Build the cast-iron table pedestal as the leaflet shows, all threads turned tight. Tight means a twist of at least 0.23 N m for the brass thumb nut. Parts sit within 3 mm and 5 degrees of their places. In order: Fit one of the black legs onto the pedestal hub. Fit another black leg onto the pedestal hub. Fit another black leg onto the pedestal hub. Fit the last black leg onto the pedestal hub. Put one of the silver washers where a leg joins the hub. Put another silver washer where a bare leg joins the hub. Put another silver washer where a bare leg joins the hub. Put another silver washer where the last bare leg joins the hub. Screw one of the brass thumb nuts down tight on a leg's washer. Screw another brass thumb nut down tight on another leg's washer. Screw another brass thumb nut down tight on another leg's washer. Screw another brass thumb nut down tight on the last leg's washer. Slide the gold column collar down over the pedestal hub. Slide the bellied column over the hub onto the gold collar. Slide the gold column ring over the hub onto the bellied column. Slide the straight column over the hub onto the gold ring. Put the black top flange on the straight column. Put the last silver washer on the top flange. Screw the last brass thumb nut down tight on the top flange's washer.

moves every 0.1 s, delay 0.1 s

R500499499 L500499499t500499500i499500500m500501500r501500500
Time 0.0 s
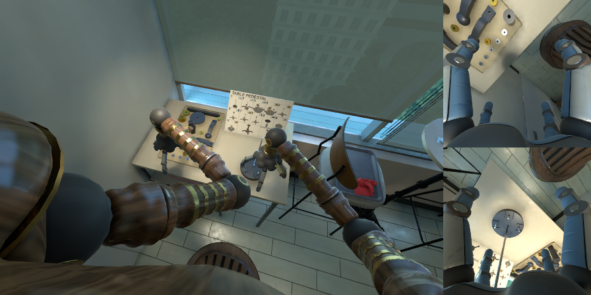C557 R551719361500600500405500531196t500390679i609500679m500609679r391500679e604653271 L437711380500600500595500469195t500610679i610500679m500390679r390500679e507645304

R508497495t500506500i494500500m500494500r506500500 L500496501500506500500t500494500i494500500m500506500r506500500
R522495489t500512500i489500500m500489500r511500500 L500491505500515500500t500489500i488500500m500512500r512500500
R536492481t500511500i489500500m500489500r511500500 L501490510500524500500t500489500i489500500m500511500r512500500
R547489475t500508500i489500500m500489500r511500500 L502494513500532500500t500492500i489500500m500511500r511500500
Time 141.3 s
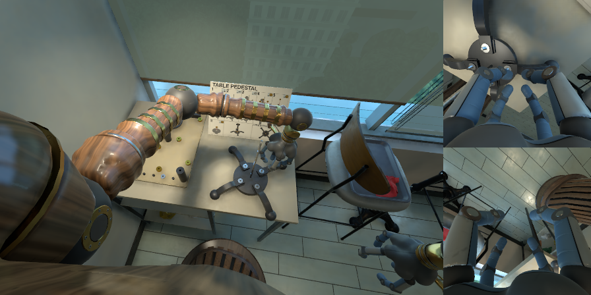C557 R637691259500600500405500531080t500450679i550500679m500550679r450500679e653570169 L557693359485599493534511593033t500527679i526500678m500474679r473500679e464605365

R498513499e501516502 Le502508503
R498513499e501514502 L499500499e502507502
R499512499e501513502 Le502508501
R499511499e501512502 Le502506501
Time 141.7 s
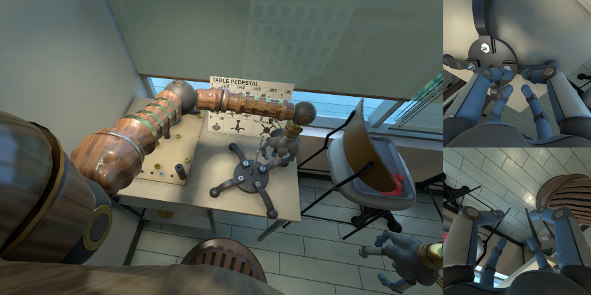C557 R637690259500600500405500531080t500450679i550500679m500550679r450500679e654570169 L557686359485599493534511593033t500527679i526500678m500474679r473500679e463602367

R499510499e501511502 Le502506501
R499508500e501510502 Le502505501
R499506500e501509502 Le502504501
R498505499
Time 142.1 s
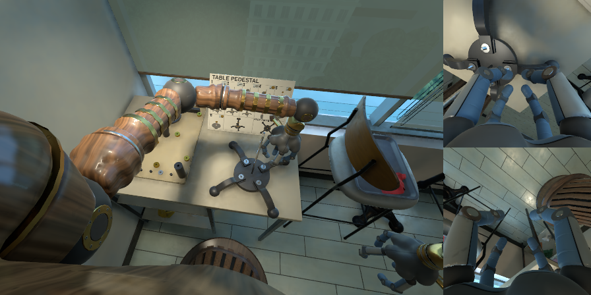C557 R637690259500600500405500531080t500450679i550500679m500550679r450500679e653571169 L557682359485599493534511593033t500527679i526500678m500474679r473500679e463600367

R498504499e501505502 Le502503500
R499503499
hold
R499500500
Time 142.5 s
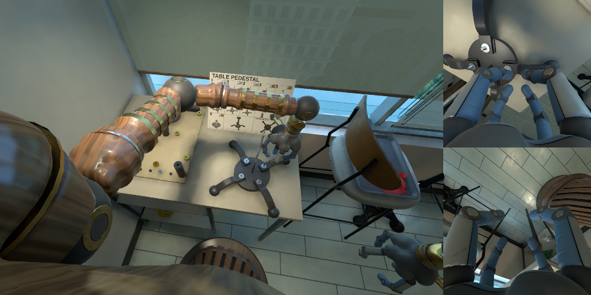C557 R637691259500600500405500531080t500450679i550500679m500550679r450500679e653571169 L557680359485599493534512593033t500527679i526500678m500474679r473500679e463600368

hold
hold
L489491508500496499500t500501500i501500500m500499500r499500500
L477481517501491499500t500502500i502500500m500498500r498500500
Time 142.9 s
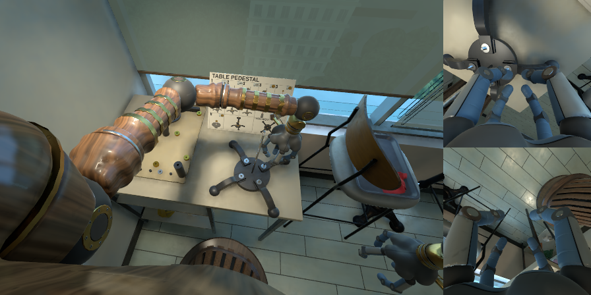C557 R637691259500600500405500531080t500450679i550500679m500550679r450500679e654571169 L556680359485599493533512594034t500527679i526500678m500473679r473500679e463600368

R498499499 L466471525502486499500
L458467529502483499500e458487509
L454466531501482499500e453486507
L452469530501481499500e452490502
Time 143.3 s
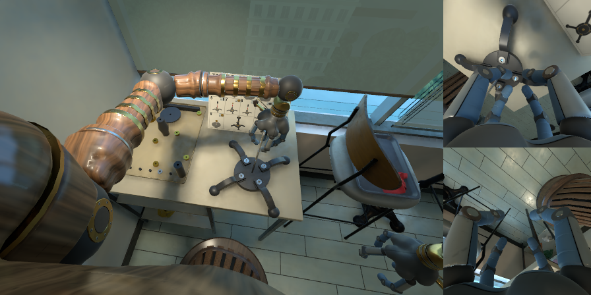C557 R637690259500600500405500531080t500450679i550500679m500550679r450500679e654571168 L541667371489599493512508599037t500529679i528500678m500472679r472500679e447595371

L450473529501479499500e451493498
L447477527501478499500e451492496
L444480526501478499500
L442483525500478499500
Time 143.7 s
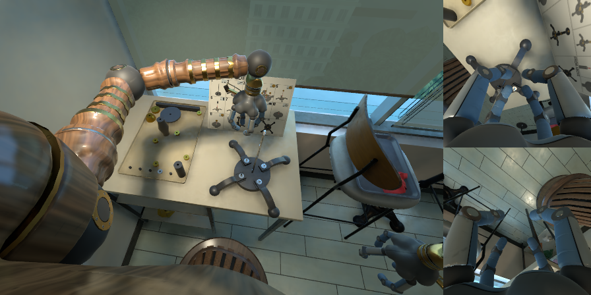C557 R637690259500600500405500531080t500450679i550500679m500550679r450500679e654571168 L519655384494600492480506598037t500529679i528500678m500472679r471500679e424592370

L440488522500477500500e450498485
L439491520500477500500e448483485
L438494519500477500500e448482482
L437497517499476499500e452494477
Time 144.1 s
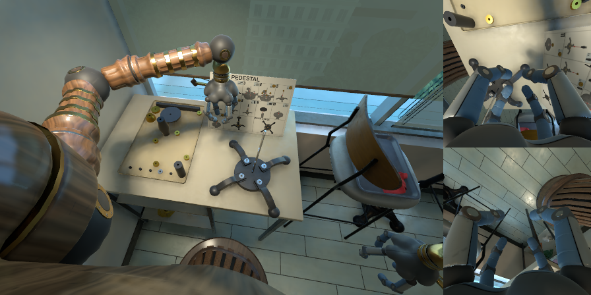C557 R637690259500600500405500531080t500450679i550500679m500550679r450500679e654571168 L493651394498600491447506585037t500529679i528500678m500472679r471500679e400589364

L437499516499476499500e457503474
L437500516499476499500e460504472
L437500516499476499500e464504472
L437500515498477500500e468503473
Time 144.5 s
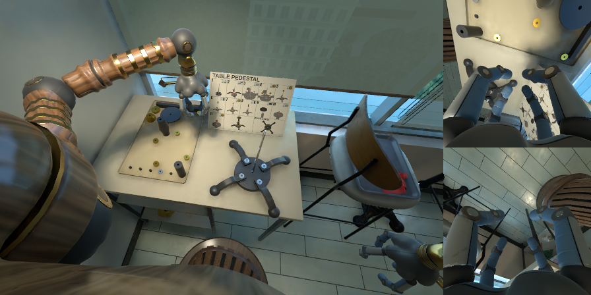C557 R637690259500600500405500531080t500450679i550500679m500550679r450500679e654571168 L466650401504599490420509559037t500529679i528500678m500472679r471500679e379588352

L437501515498477500500e472503474
L438502514498476500500e474502474
L437506512498477500500e477503475
L438510510498478500500e480506475
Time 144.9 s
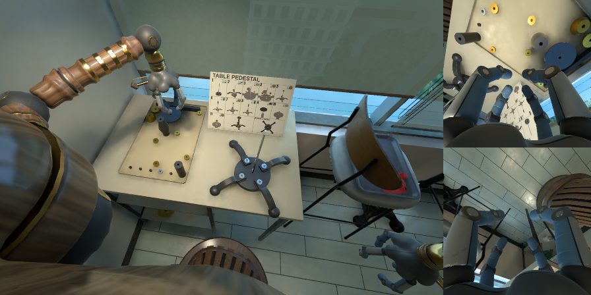C557 R637690259500600500405500531080t500450679i550500679m500550679r450500679e654571169 L439651408509599489404512526037t500529679i528500678m500472679r471500679e366590339

L441519504497479500500e482510474
L447528497498481500500e485514474
L463539486499488500500e488521472
L478546478500494501500e492525473
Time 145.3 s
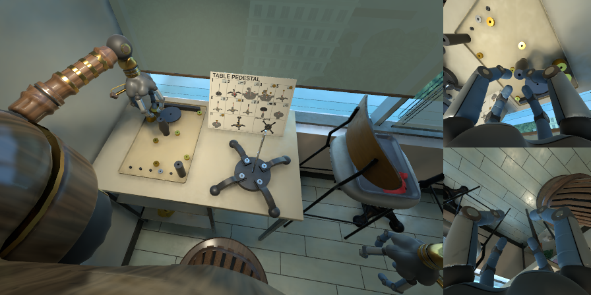C557 R638690259500600500405500531080t500450679i550500679m500550679r450500679e655571169 L415661409513598488401513496037t500529679i528500678m500472679r471500679e357594327

L489550476500498501500e496526476
L495548478
L497541485
L498531491
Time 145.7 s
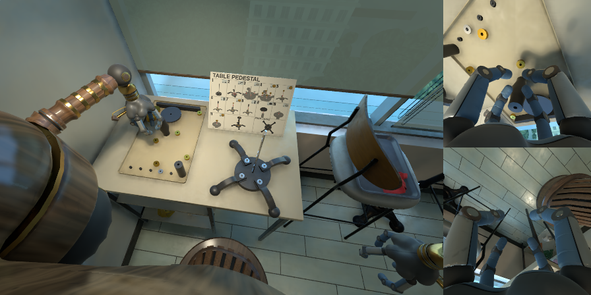C557 R638690259500600500405500531080t500450679i550500679m500550679r450500679e655571169 L410683400514598488401513493037t500529679i528500678m500472679r471500679e355606315

L500517496
hold
hold
hold
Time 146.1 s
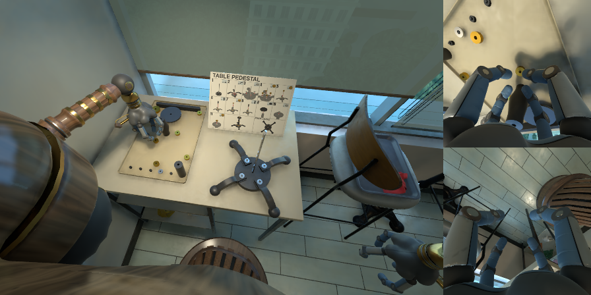C557 R638690259500600500405500531080t500450679i550500679m500550679r450500679e655571169 L410690399513598488401513493037t500529679i528500678m500472679r471500679e356610313

hold
hold
L501499499
hold
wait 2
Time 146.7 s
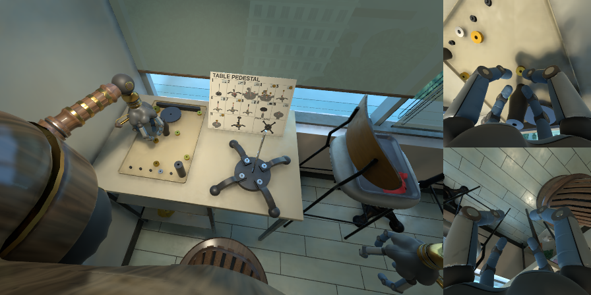C557 R638690259500600500405500531080t500450679i550500679m500550679r450500679e655571169 L410689399513598489401513493037t500529679i528500678m500472679r471500679e356610313

L499510499
L499521499
L499525499e505508501
L499522499
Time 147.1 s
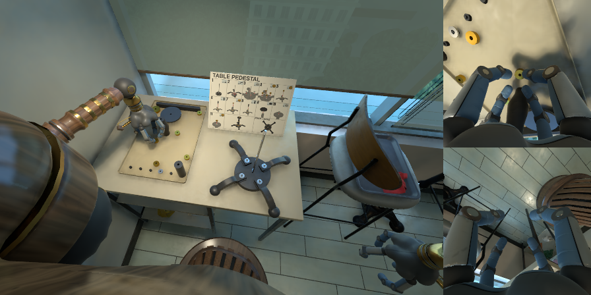C557 R638690259500600500405500531080t500450679i550500679m500550679r450500679e655571169 L410695399514598488401513493037t500529679i528500678m500472679r471500679e357612313

L499516499
L500511499
L500505499
hold
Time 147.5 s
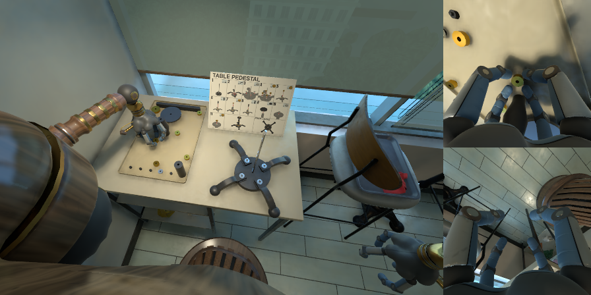C557 R638690259500600500405500531080t500450679i550500679m500550679r450500679e655571169 L410702398513598488401513493037t500528679i528500678m500472679r471500679e358615313

hold
Lt500498500i498500500m500503500r502500500
Lt500495500i496500500m500505500r505500500
Lm500505500
Lt500495500i496500500m500505500r505500500
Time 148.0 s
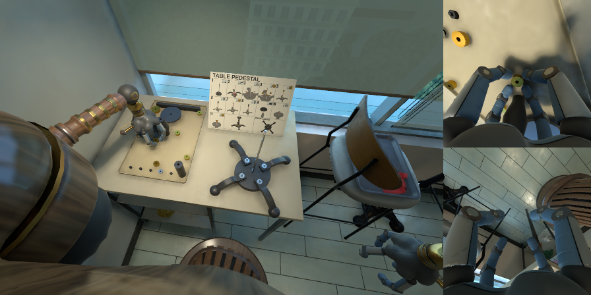C557 R638690259500600500405500531080t500450679i550500679m500550679r450500679e655571169 L410702399513598488401512493033t500526679i527500679m500474679r473500679e359615313

Lt500495500i496500500m500505500r505500500
Lt500495500i496500500m500505500r505500500
Lt500501500i500501500m500501500r505500500
Lt500497498i496500498m500505497r504500498
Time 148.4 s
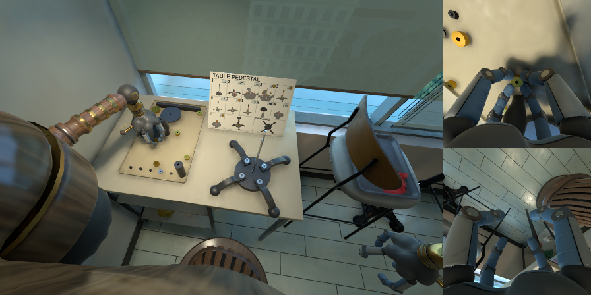C557 R638690259500600500405500531080t500450679i550500679m500550679r450500679e655571169 L410702399513599489401512493025t500522680i523500679m500478680r478500679e359615313

Lt500493496i491500495m500510494r508500495
Lt500490495i487500493m499513493r511500493
Li488500494m500512494
Lr510499495
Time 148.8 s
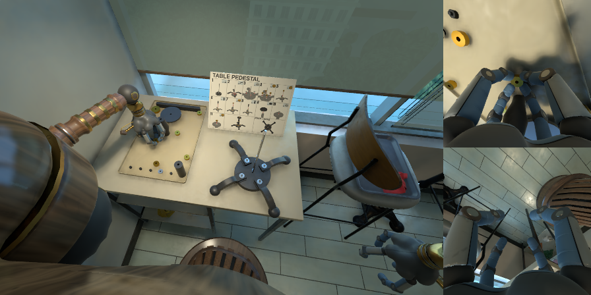C557 R638690259500600500405500531080t500450679i550500679m500550679r450500679e655571169 L410702399513598488401512493023t500522679i522500678m500479679r480501678e359615313

L500498499i489501495
L500492499
L499483499
L499468499
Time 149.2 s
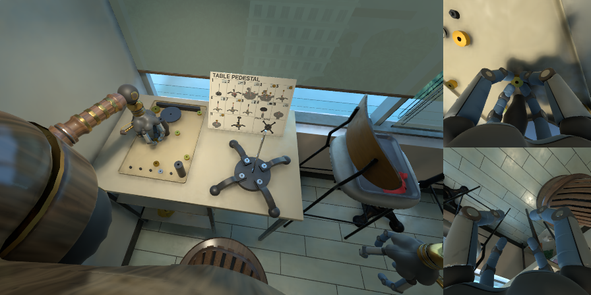C557 R638690259500600500405500531080t500450679i550500679m500550679r450500679e655571169 L410701398513598489401512493022t500521679i522500678m500479679r480501678e358615313

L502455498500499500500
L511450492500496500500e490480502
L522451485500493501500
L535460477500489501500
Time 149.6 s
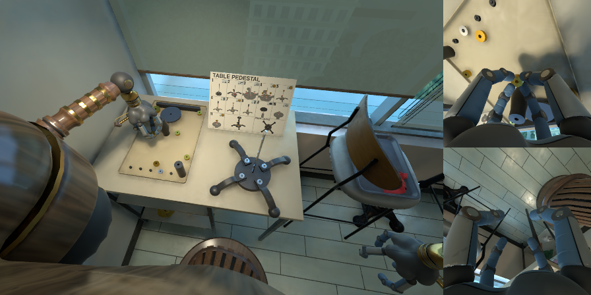C557 R638690259500600500405500531080t500450679i550500679m500550679r450500679e655571169 L412684397513599490401512490022t500521678i521500678m500479679r480500678e354608312

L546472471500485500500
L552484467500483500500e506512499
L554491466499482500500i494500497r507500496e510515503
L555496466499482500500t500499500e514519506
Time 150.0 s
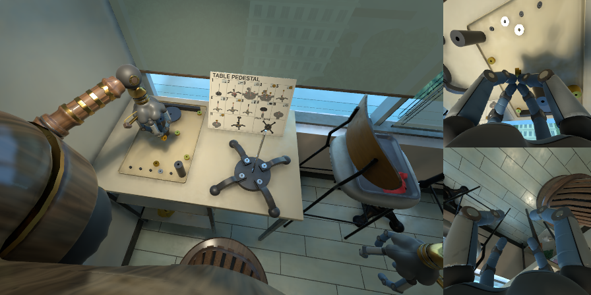C557 R638690259500600500405500531080t500450679i550500679m500550679r450500679e655571169 L430671386513599494405511470006t500514675i513501674m500488674r487500675e354609311

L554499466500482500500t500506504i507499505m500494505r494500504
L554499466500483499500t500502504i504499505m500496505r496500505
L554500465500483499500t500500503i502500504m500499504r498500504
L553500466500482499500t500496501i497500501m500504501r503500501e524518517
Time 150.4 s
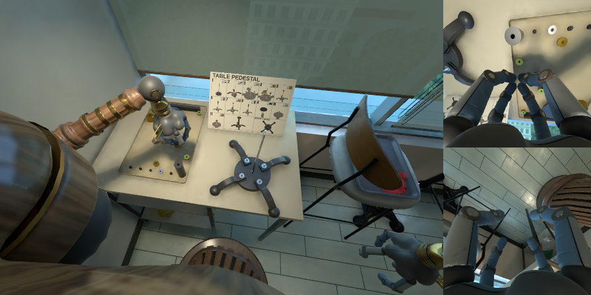C557 R638690259500600500405500531080t500450679i550500679m500550679r450500679e655571169 L454669371514599498417510445013t500517678i517500678m500484678r484500678e361619314

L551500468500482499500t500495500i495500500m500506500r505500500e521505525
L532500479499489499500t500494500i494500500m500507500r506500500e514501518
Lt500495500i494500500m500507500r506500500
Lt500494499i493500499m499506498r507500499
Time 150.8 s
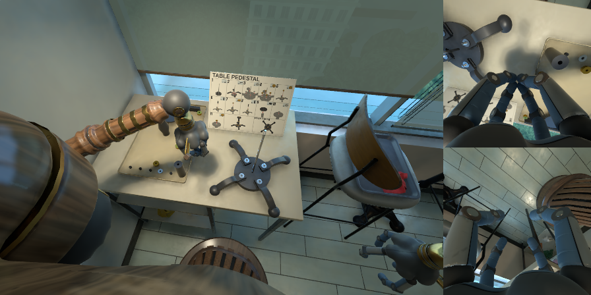C557 R637690259500600500405500531080t500450679i550500679m500550679r450500679e654571169 L475669359514599501432511428004t500512679i514500680m501488680r487500680e369623322

L498499499500500500500t500496498i494500498m499505497r505500498
L493496509500500501500t500501499i499500498m500500498r500500498
L485491524500500502500t500514500i513500500m500483501r487500499
L476486539500500504500t500523500i524500501m500474499r476500500
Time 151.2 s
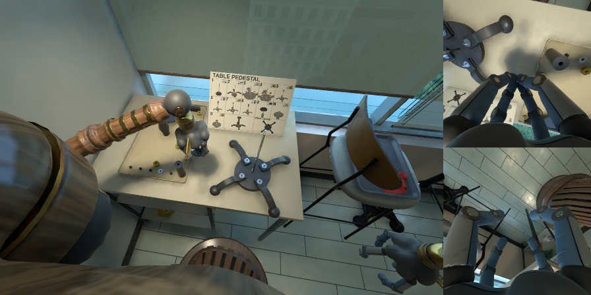C557 R637690259500600500405500531080t500450679i550500679m500550679r450500679e655571169 L474669360514599501432510427003t500511680i513500681m500489681r488500681e370622323

L469482549500500506500t500524499i523500499m500475499r477500499
L466480554500500506500t500516498i517500498m500484498r483500499
L466479554500500506500t500507499m500492499e498467522
L471482546500500505500e496459522
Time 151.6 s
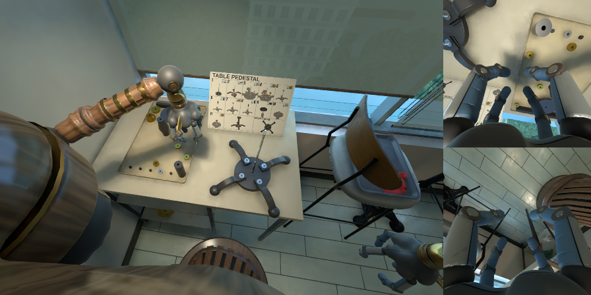C557 R637690259500600500405500531080t500450679i550500679m500550679r450500679e654571169 L462662381506600500431505427054t500537679i536500679m500464679r465500679e368612330

L478486535500500504500e495458519
L486491520e497474511
L494496507
hold
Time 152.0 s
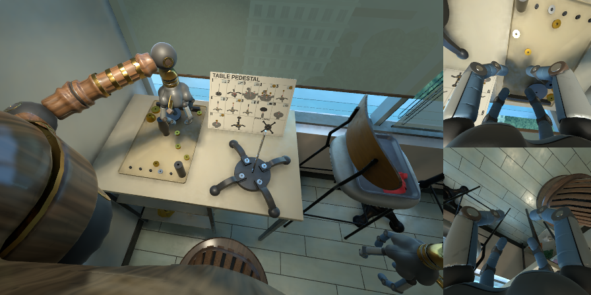C557 R637690259500600500405500531080t500450679i550500679m500550679r450500679e654571168 L452656397501600499431500427059t500540679i540500679m500460679r461500679e367596337

hold
hold
hold
hold
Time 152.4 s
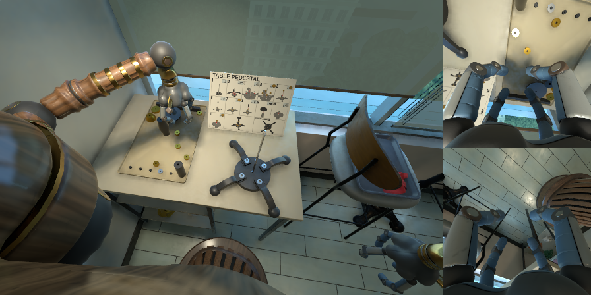C557 R637690259500600500405500531080t500450679i550500679m500550679r450500679e654571169 L451655397500600500431500427060t500540679i540500679m500460679r461500679e366596337

hold
L499500499
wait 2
L495511495502492498500t500499500i499500500m500501500r501500500
L489524490503484496500t500493500i494500500m500506500r507500500
L483536486503476494500t500489500i489500500m500511500r511500500
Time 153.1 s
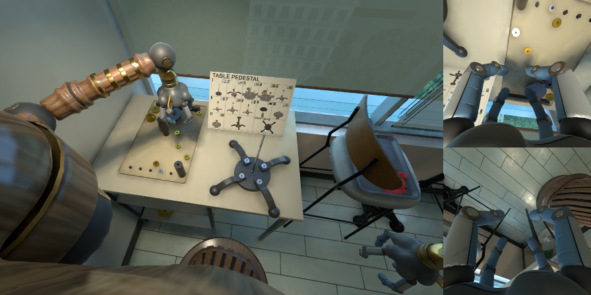C557 R637690259500600500405500531080t500450679i550500679m500550679r450500679e654571169 L451658396501600501435501424059t500539679i540500679m500460679r461500679e365598335

L480543484503470492500t500497499i495500499m500505499r505500499e487543451
L481547485503471492500t500499500i499500500m500501500r502500500e491543448
L484545487502476493500t500498500i497500500m500503500r503500500e497539452
L490538491501485495500t500496499i496500499m500504499r504500499e501529466
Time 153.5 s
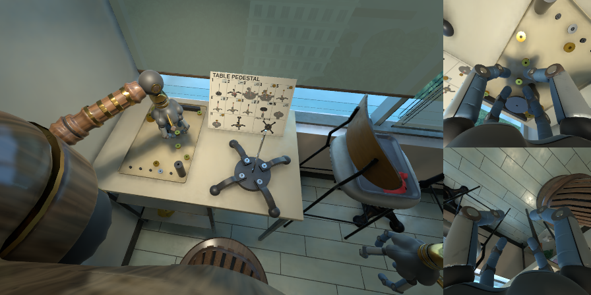C557 R638690259500600500405500531080t500450679i550500679m500550679r450500679e655571169 L444676391510599507471510405045t500533678i533500678m500468678r468500678e360616315

L495528495501493498500t500499500i499500500m500501500r502500500e503518481
L498515498t500499500i499500500m500501500r501500500e502508493
Lt500497499i495500498m500505498r505500498e501501499
L499499499500500500500t500501500i501500500m499500500r501500500
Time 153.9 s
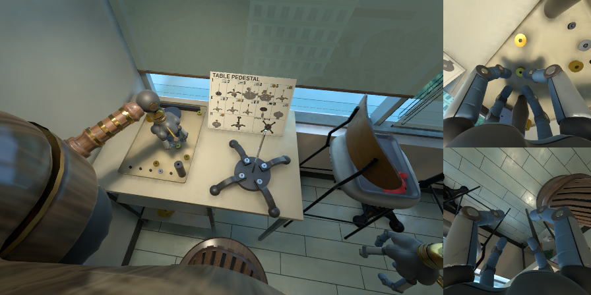C557 R638690260500600500405500531080t500450679i550500679m500550679r450500679e655571169 L441689389514598510486512402040t500530678i530500678m500470678r471500679e361625305

Lt500498499i497500499m500504499r504500499
Lt500501501i501500501m500499501r498500501
Lt500499500i499500500m500501500r501500500
L500499500t500496499i495500498m500505498r505500498
Lt500500501i500500501m500498501r498500501
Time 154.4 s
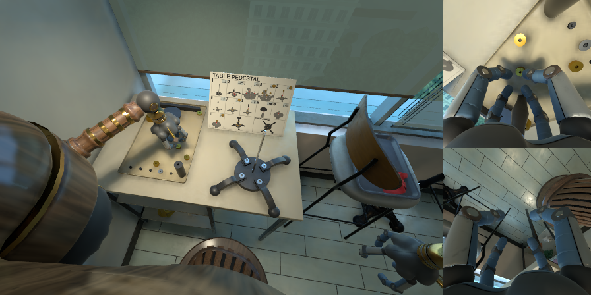C557 R638690259500600500405500531080t500450679i550500679m500550679r450500679e655571169 L441689389514598510486512402036t500529678i528500678m500473678r473500678e361625304

hold
Li503500502
Lt500501500
hold
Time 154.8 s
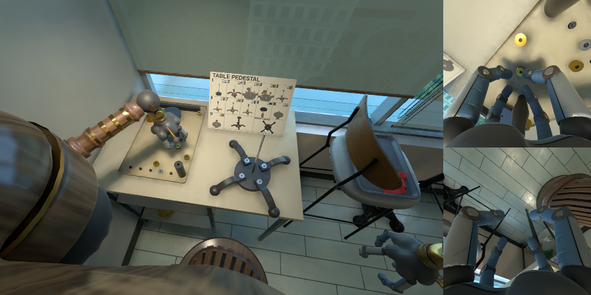C557 R638690259500600500405500531080t500450679i550500679m500550679r450500679e655571169 L441689389514599510486512402037t500528679i528500679m500471679r472500679e361625305

L499505500
L498516500500499500500
L498524499
L498525499
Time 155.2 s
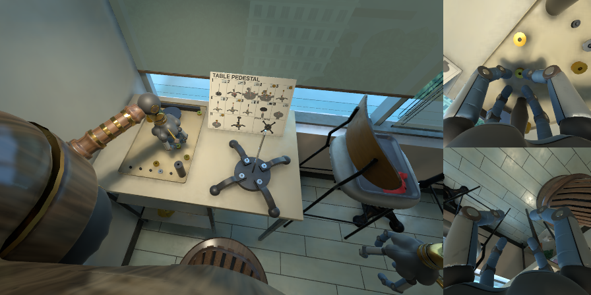C557 R637690259500600500405500531080t500450679i550500679m500550679r450500679e655571169 L441694389514599510487512402038t500529679i528500679m500471679r472500679e362626304

L498521500
L499515499
L499508499501500500500
hold
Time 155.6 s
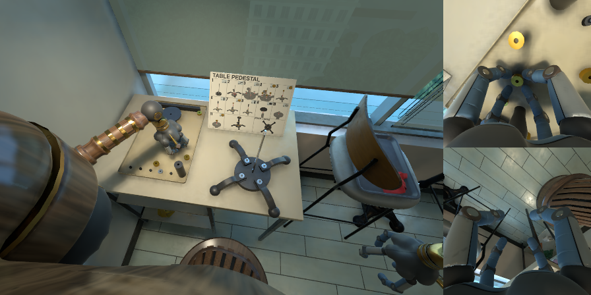C557 R638690259500600500405500531080t500450679i550500679m500550679r450500679e655571169 L440702389514599510487512402038t500529679i528500679m500471679r472500679e364630302

L500500499
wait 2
Lt500496500i495500500m500505500r505500500
hold
Lt500495500i495500500m500505500r505500500
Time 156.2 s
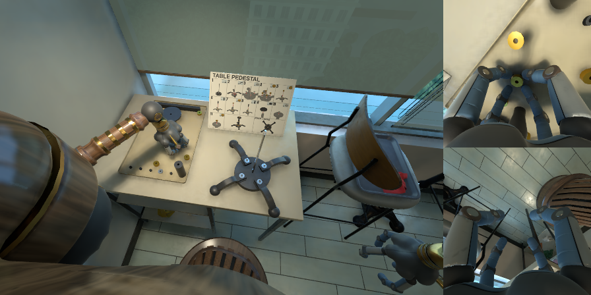C557 R638690260500600500405500531080t500450679i550500679m500550679r450500679e655571169 L440702389514598511487512402036t500528679i528500679m500472679r473500679e364630302

Lt500495500i495500500m500505500r506500500
Li494500500m500505500r505500500
Lt500501500i499500500m500505500r501500500
Lt500497498i495500497m500504497r505500497
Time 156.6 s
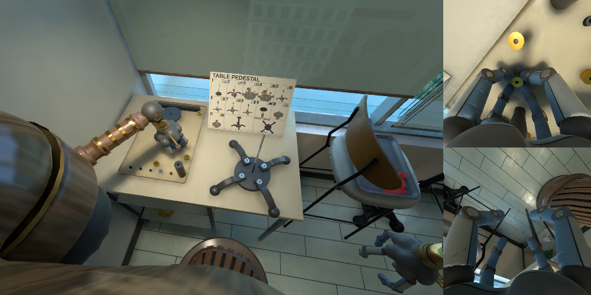C557 R637690260500600500405500531080t500450679i550500679m500550679r450500679e655571169 L440702389514598511487513402026t500523679i523500680m500477680r478500680e364631302

Lt500493496i490500494m500508495r510500494
Lt500490496i486500493m500511494r513500493
L499500499
Lt500492496m501511494
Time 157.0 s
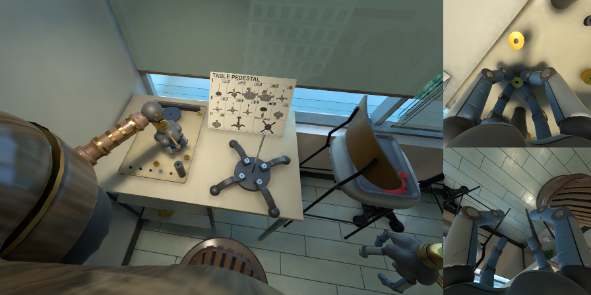C557 R638690259500600500405500531080t500450679i550500679m500550679r450500679e655571169 L440702389514598511487513402024t500522678i522500679m499478679r479500679e364631301

Lt500493496i488501494
L499496499
L499488499e497494505
L505480500e497492509
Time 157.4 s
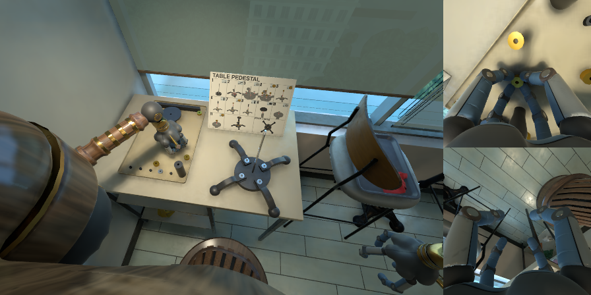C557 R637690259500600500405500531080t500450679i550500679m500550679r450500679e655571169 L440702389514598511487513402023t500522679i522500679m499479678r479501679e364630301

L516475501500501500500e502493516
L532476499500502500500e510497524
L549480497500503500500e520502532
L559483493500504500500e526505535
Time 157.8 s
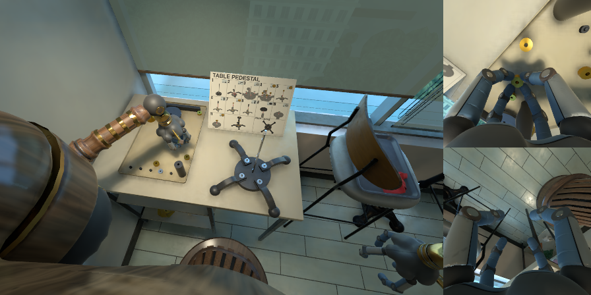C557 R638690260500600500405500531080t500450679i550500679m500550679r450500679e655571169 L448692389514598511485513402023t500522679i522500679m499479678r479501679e365628308

L562484487500504500500e529505535
L560483479500504500500i488502494m502510495r512498494e529505531
L556482472500505500500e529505527
L552481466500505499500e528506523
